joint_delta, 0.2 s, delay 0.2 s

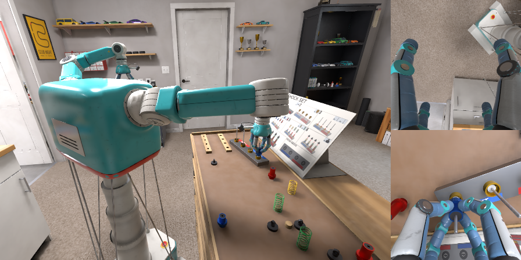R joints 52 93 -63 100 -85 75 -146, 401 -510 937, 0 0 -100, 97 -23 0, 14, tips 0 -14 122, 13 0 122, 0 14 122, -13 0 122. L joints 96 85 -64 113 -63 104 -36, 368 328 1179, -1 0 -100, 0 -100 0, 126, tips 0 73 123, 73 0 123, 0 -73 123, -73 0 123. Torso joints 467. Base. Camera -344 -677 1327, 77 52 -37, 55 -83 -4

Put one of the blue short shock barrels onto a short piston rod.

R497497499498497496500486t500510494i482499489m500485492r517499490 B500500500
